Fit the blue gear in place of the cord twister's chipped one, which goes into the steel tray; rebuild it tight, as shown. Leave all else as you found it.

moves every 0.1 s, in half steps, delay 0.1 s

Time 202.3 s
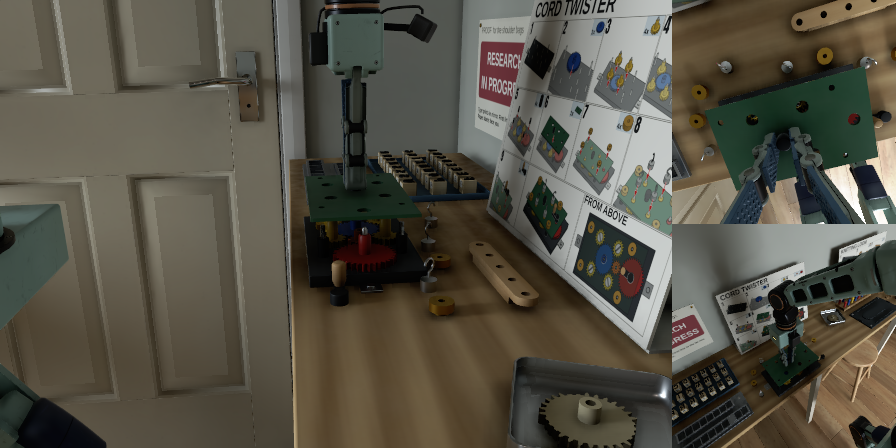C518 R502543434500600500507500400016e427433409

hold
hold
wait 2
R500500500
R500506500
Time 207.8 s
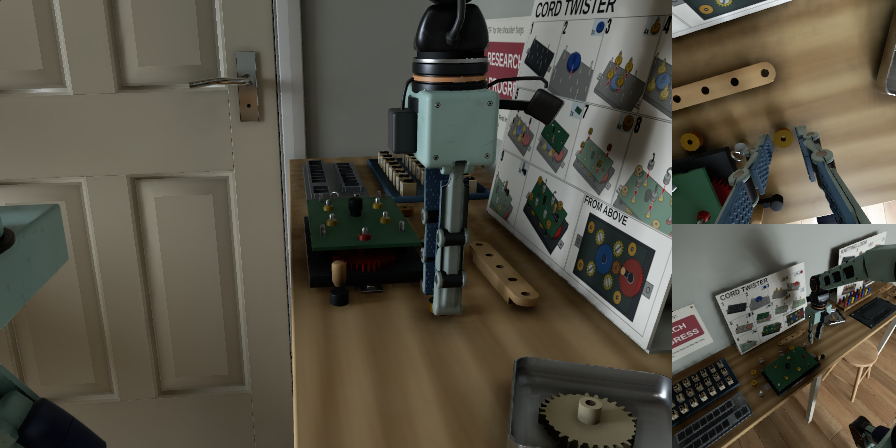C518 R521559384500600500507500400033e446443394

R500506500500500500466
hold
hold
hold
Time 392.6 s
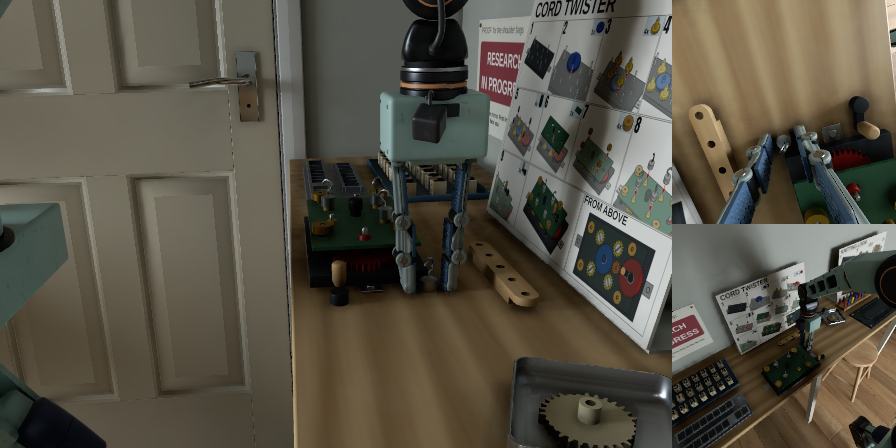C518 R520561398500600500400500493030e446443407

R500500502500500500470
hold
R500500500
hold
hold
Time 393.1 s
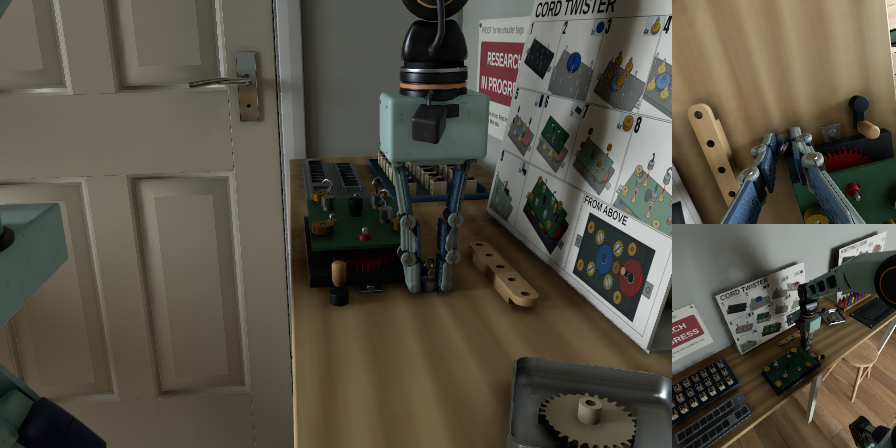C518 R520561398500600500400500493017e446444407

hold
R500496500
R500476500
R500452500
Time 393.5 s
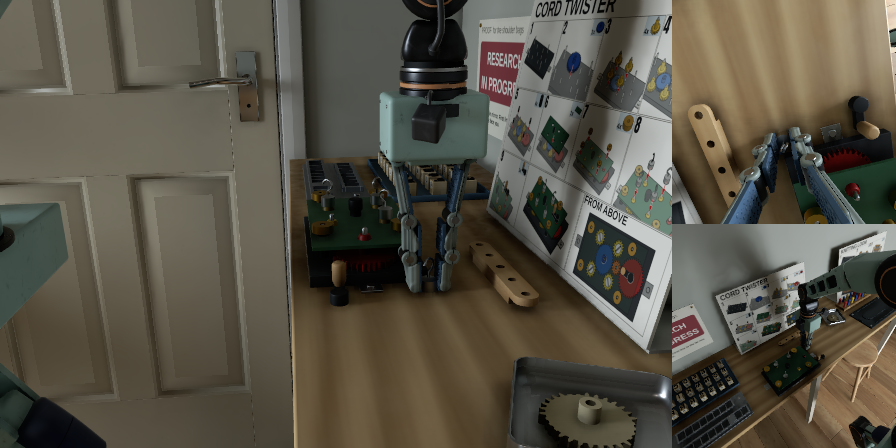C518 R520561398500600500400500493017e446443407

R498432502
R497424506
R487428515
R473438529
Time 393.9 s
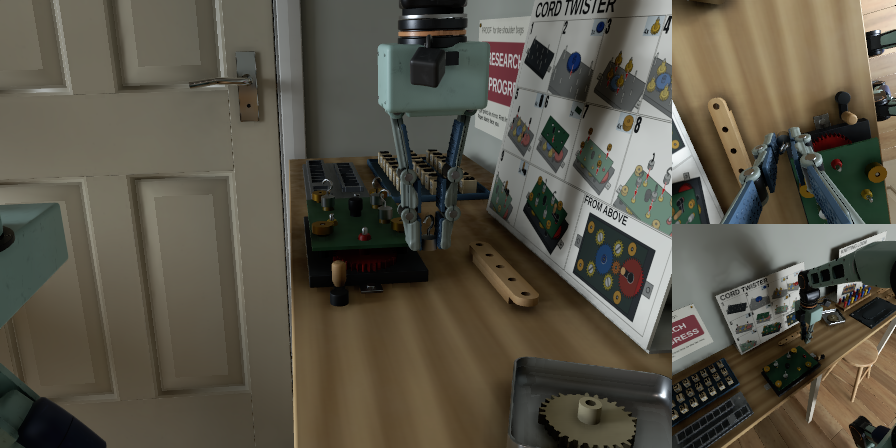C518 R519547399501600500400501493017e440439407

R456458547
R444476560
R439490568
R435496573
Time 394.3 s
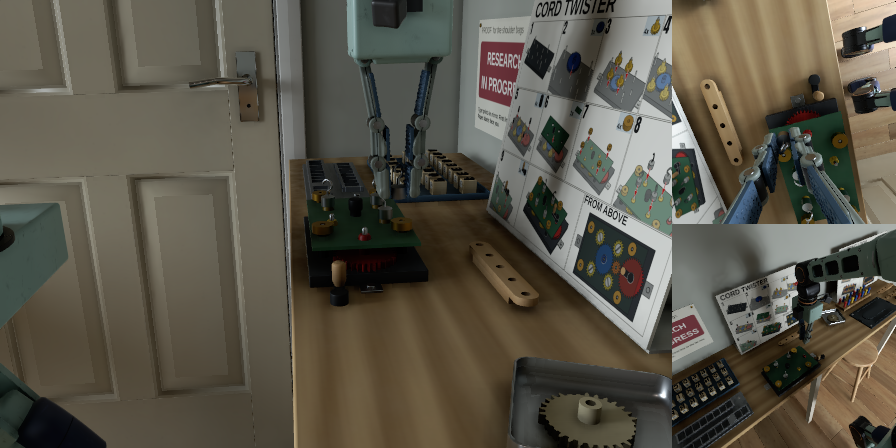C518 R511538408501600500400501493017e429433408

R439500568
R446502560
R460514542
R478526524500500502500
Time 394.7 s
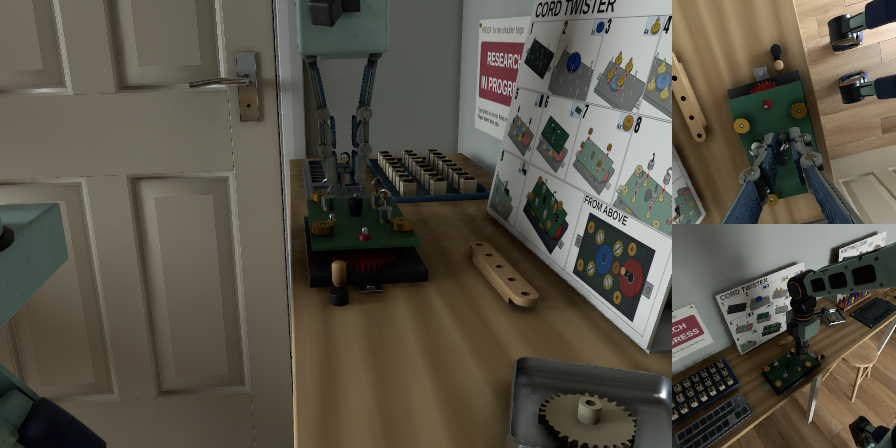C518 R498537423501600500400501493017e419429409

R491538511
R496542502
R500526500
R500508500
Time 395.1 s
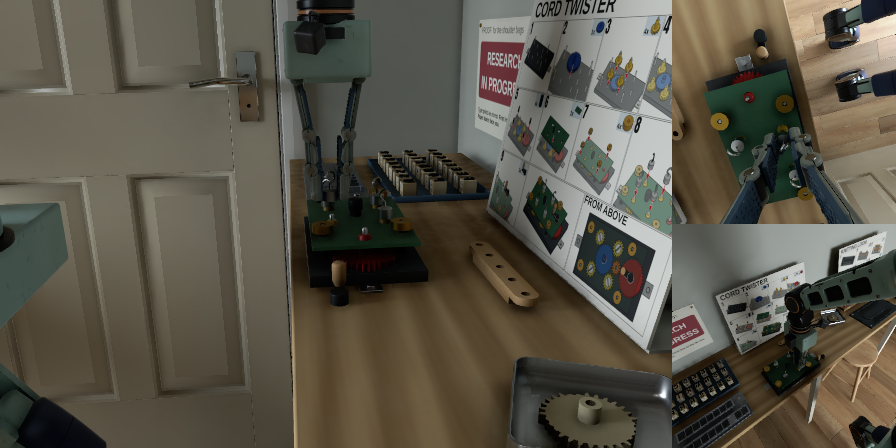C518 R494545426500600500400500493017e420430410

hold
hold
hold
R502504500
R502508500
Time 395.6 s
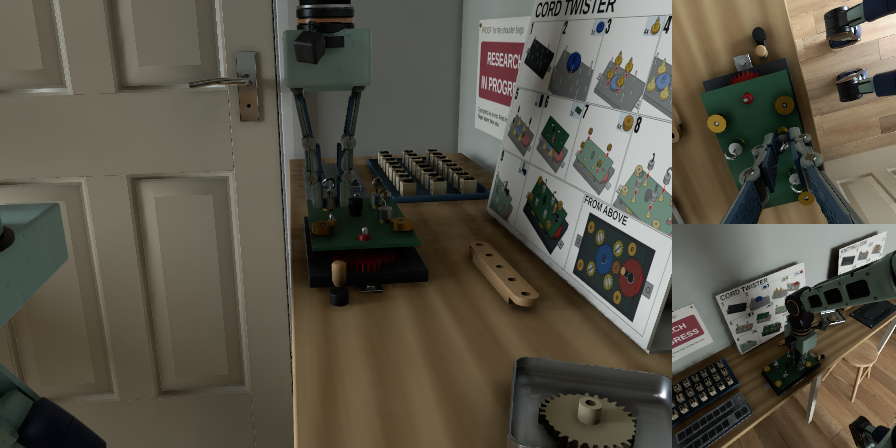C518 R494546426500600500400500493017e421430411

R502512500
R500512500
R500512500
R500510498
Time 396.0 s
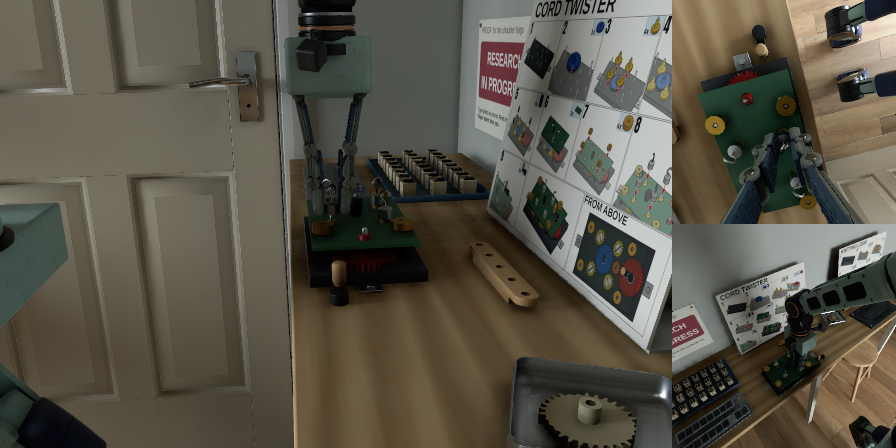C518 R495548426500600500400500493017e422431411

hold
hold
R500508500
R500516500
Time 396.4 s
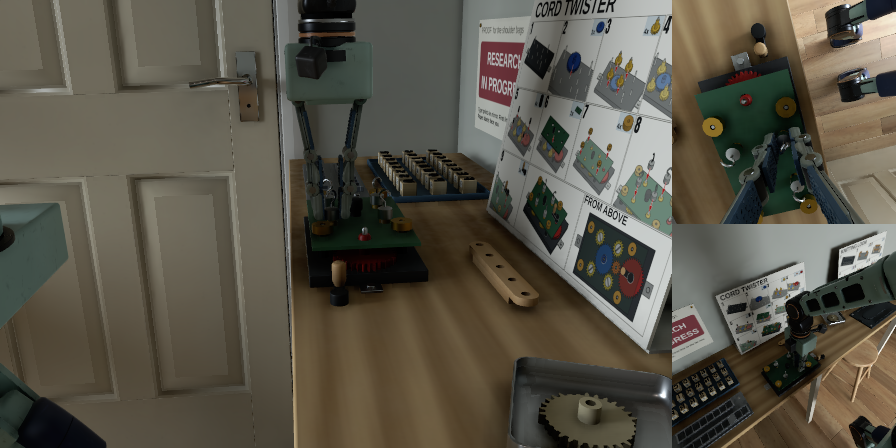C518 R495549426500600500400500493017e423431411

R500522498
R500528498
R500528498
R498522498
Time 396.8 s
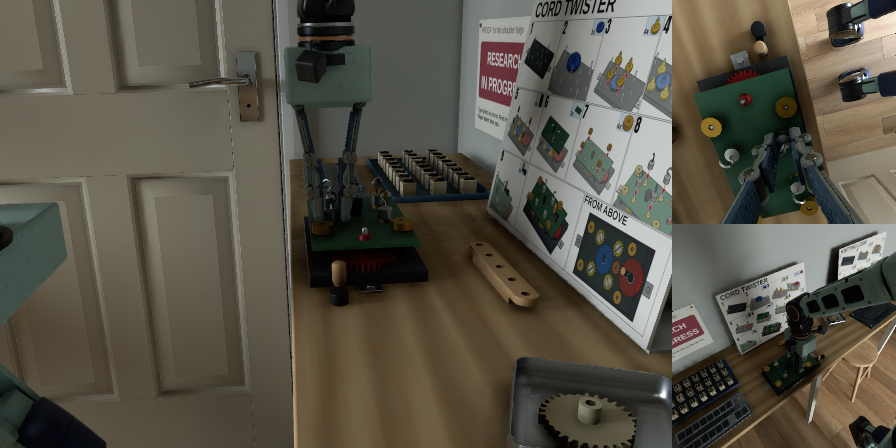C518 R495551426501600501400501493017e424432412

R498510498
R500500498
R500498498
hold
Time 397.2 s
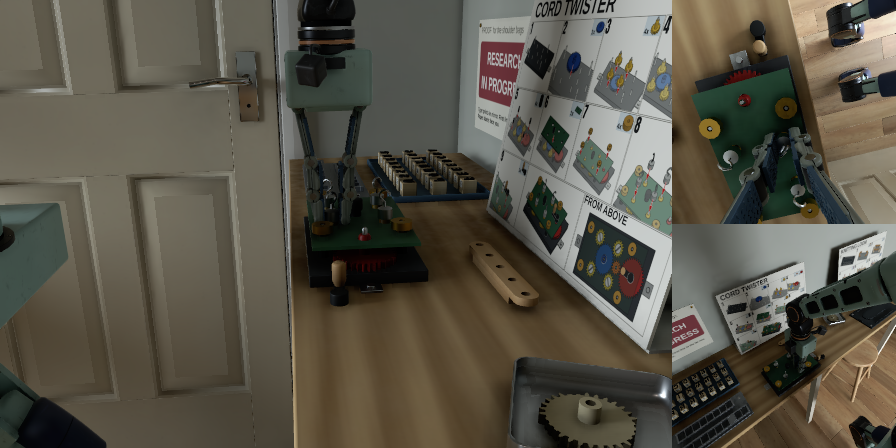C518 R495551426500600500400500493016e423432412

hold
R500500498500500500513
hold
hold
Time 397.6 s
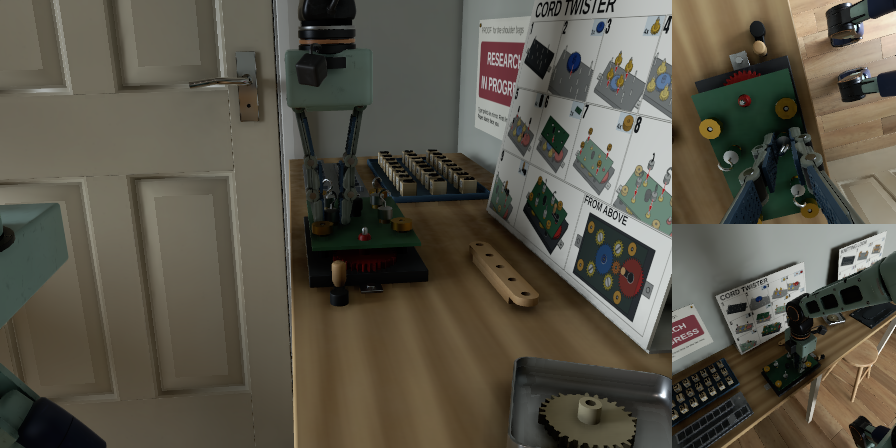C518 R495551426500600501400500493020e423432412

hold
R498496502
R500474502
R500452500
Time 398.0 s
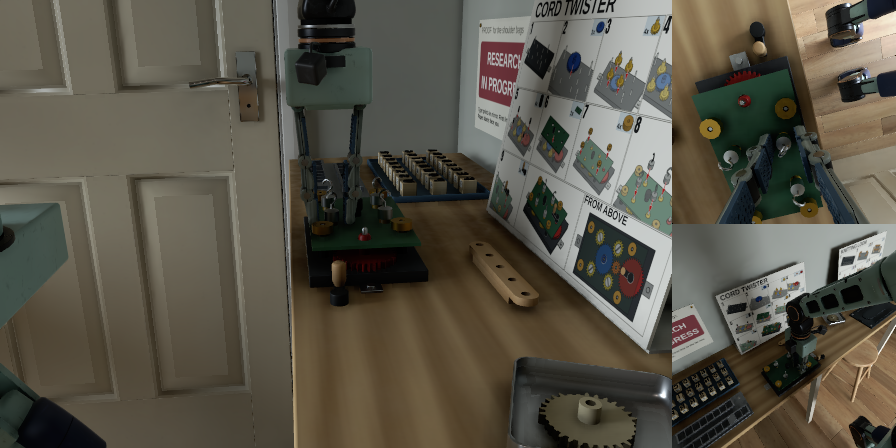C518 R494550426500600500400500493029e423431412

R500442496
R501446492500502500500
R502466476500504502500
R503486453500506502500
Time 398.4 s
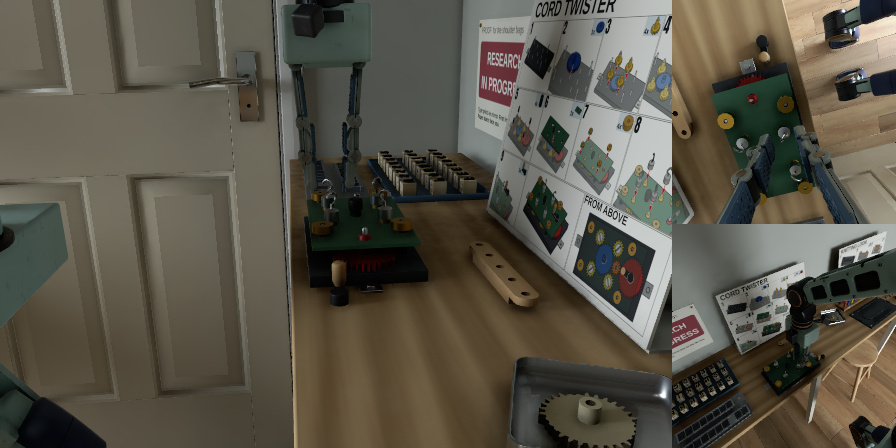C518 R495539424500600500400500494029e418429409

R505496425500508500500
R505500407500510500500
R506502401500512500500
R507506407498510500500
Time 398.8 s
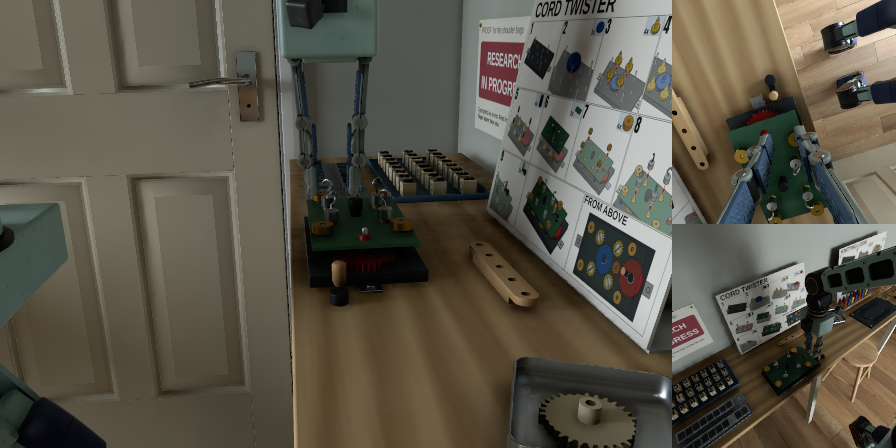C518 R496538407500600501400500501029e417429405

R504520423498510500500
R502536443498510500500
R501546468498508500500
R501546486498506500500
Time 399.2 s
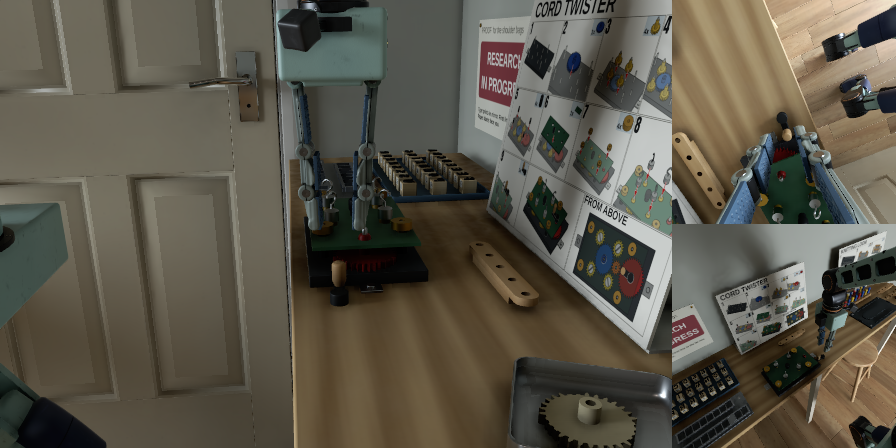C518 R496543392500600500400499508029e420429403

R500528496
hold
R500500500500500498500
hold
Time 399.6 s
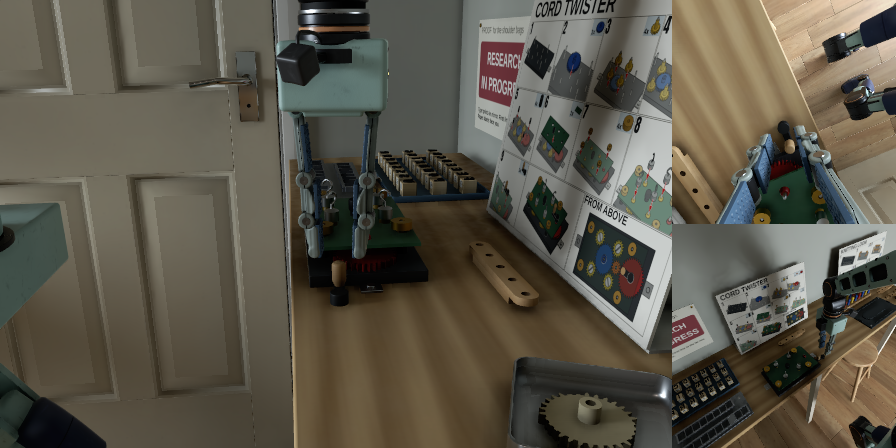C518 R496548391499600500400499510029e424431403

hold
R500516500500492500500
R500536500500484500500
R502546500500480500500
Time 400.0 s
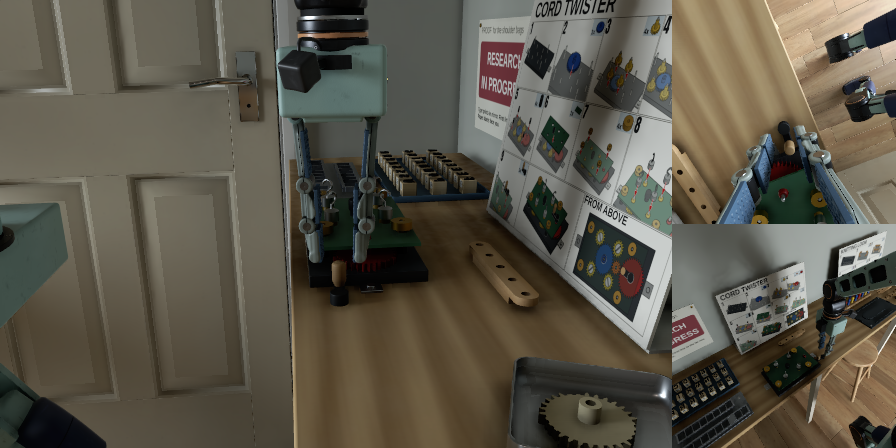C518 R496551391500600500400500506029e424431403

R500546500500480500500
R500538502500486500500
R500526500500494500500
R500514500
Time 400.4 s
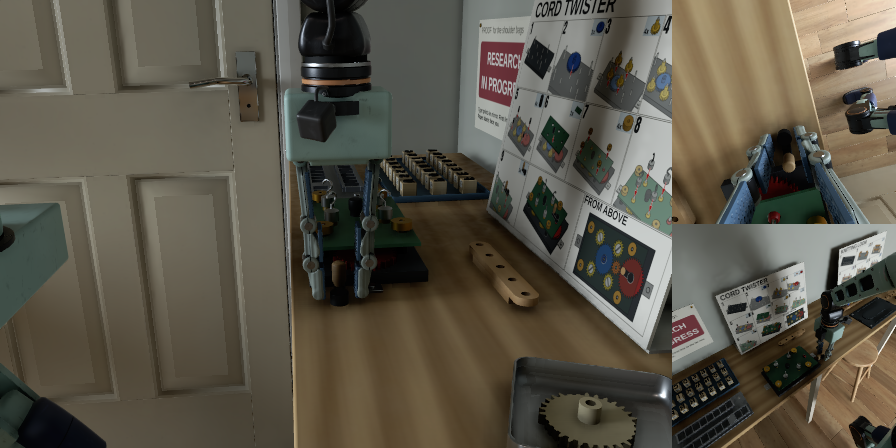C518 R497560391499600500400499494029e430433404

R500506500
R500502500
R500500500500500498470
hold
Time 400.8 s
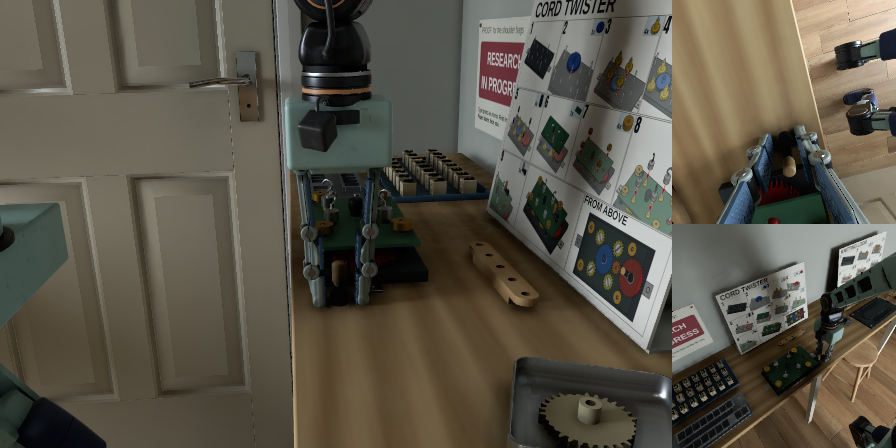C518 R497561391500600500400500493028e431434404

hold
hold
hold
hold
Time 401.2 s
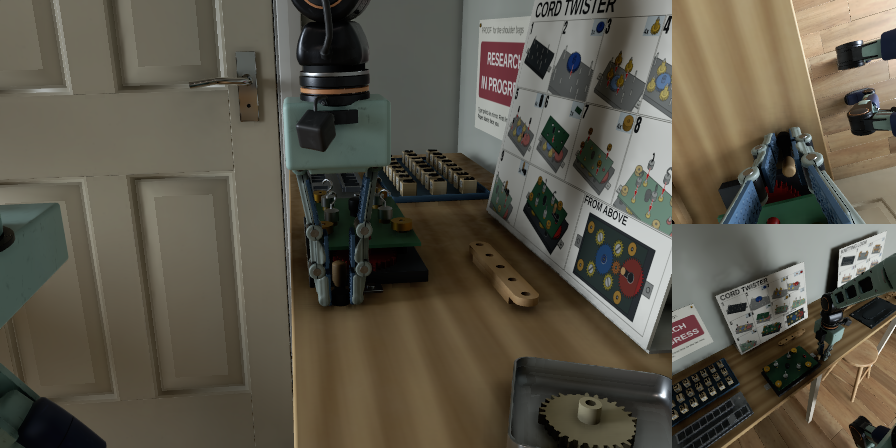C518 R497561391500600500400500493018e431434404

R500496500
R500478500
R500456500
R500440502
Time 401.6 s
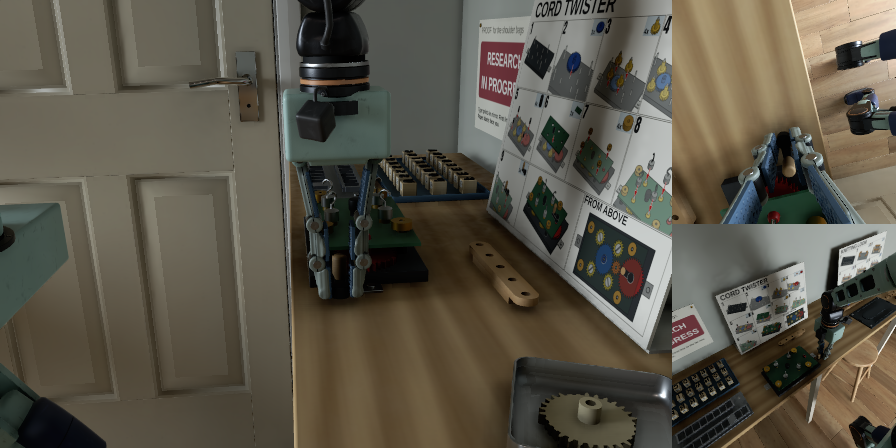C518 R497558391500600500400500493018e430433403

R503434506500504502500
R508440517500508502500
R511456533500510502500
R520476554500512500500
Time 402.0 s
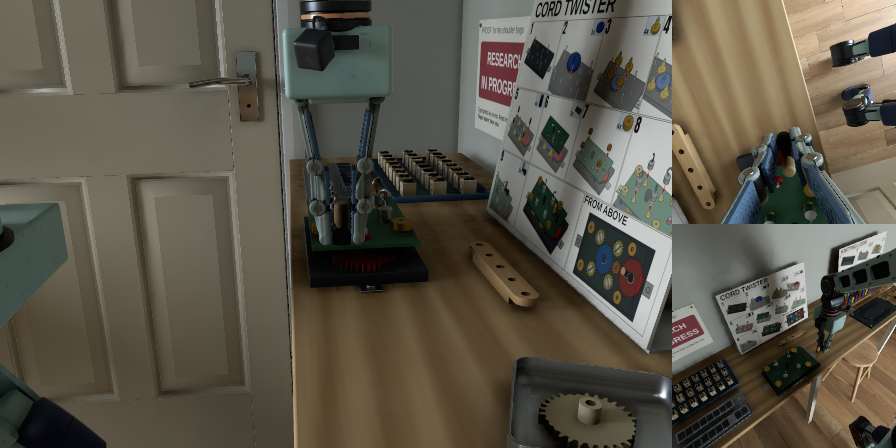C518 R498544395500600500400500498018e422430403

R525488570500512500500
R523498568500512500500
R520506558502510500500
R514516539502508500500
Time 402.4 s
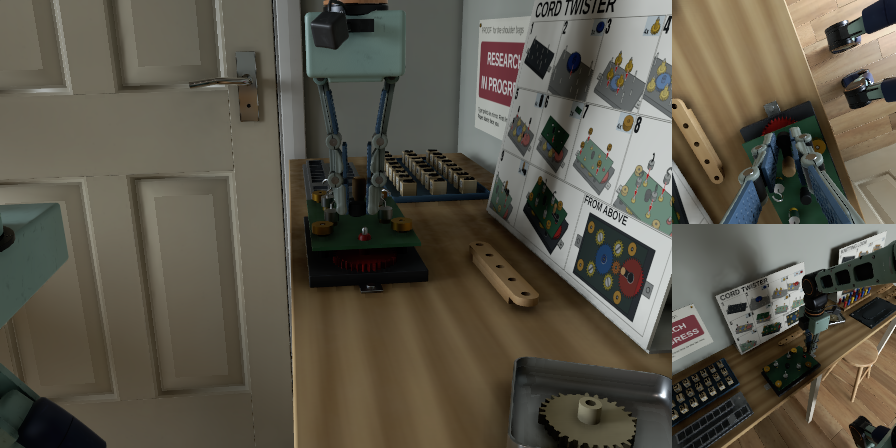C518 R502542408500600499400500507018e424431407

R508522519500506500500
R503516508
R500506502
hold
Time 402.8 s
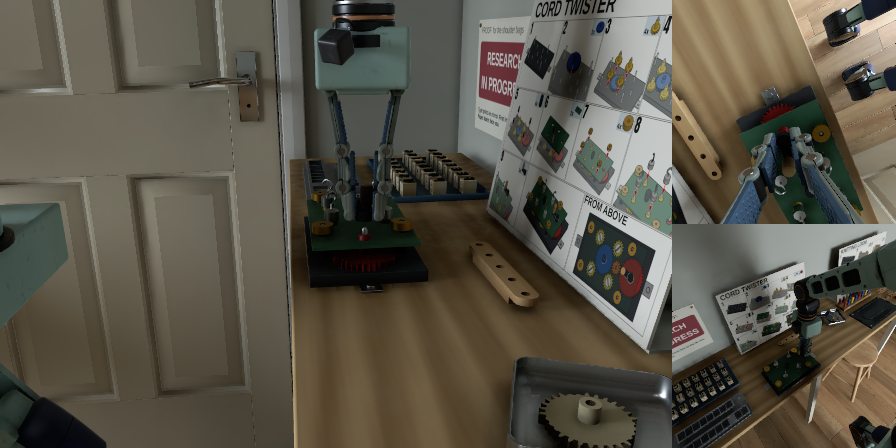C518 R504546412500600500401500510018e427433410

hold
R500502500
R500506500
R500510500
R500512500
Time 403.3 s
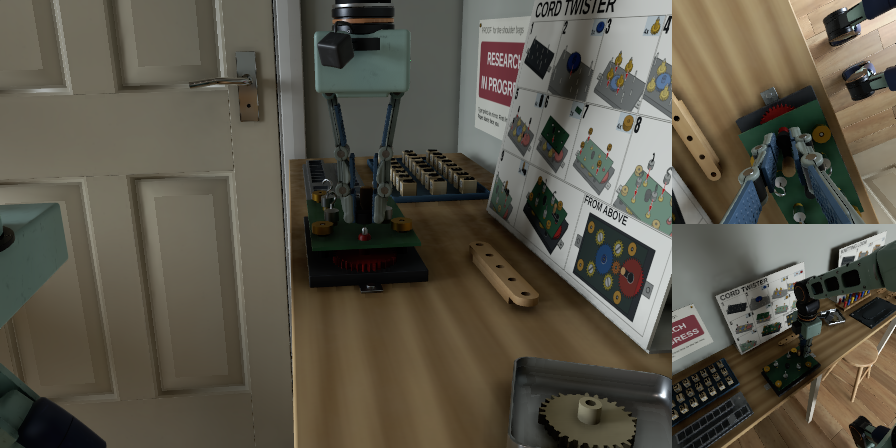C518 R504547412500600500400500510018e428433410

R500512500
R500510500
R500506500
hold
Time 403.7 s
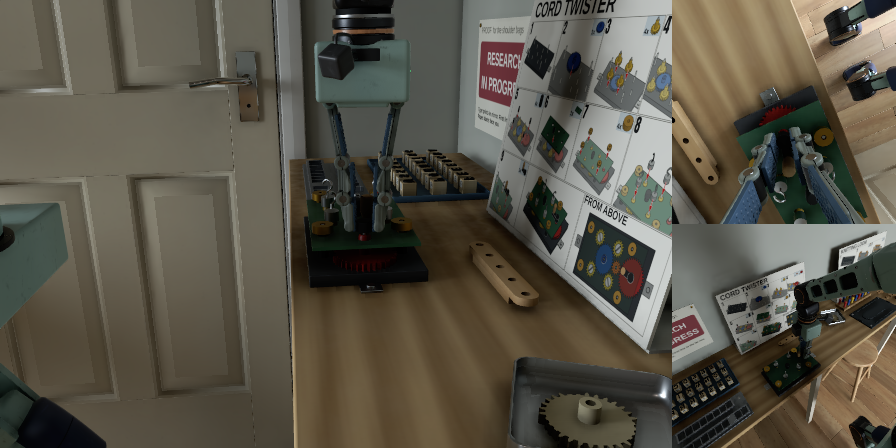C518 R504549412500600500400500510018e429433410

hold
R500508500
R500518500
R500522500
R500528500
